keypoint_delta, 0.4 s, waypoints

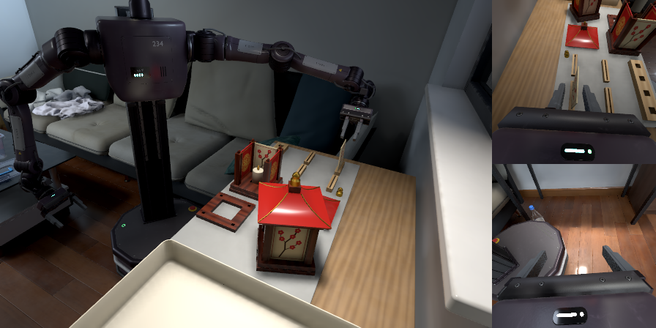R -669 815 931, 77 57 -27, -32 0 -95, 110. L 411 433 1005, -34 67 -66, -89 0 46, 34. Base. Camera 1338, 3 50 87, 100 -5 0

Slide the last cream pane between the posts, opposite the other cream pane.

R500500500 L484531469499500499499499499 B500500500
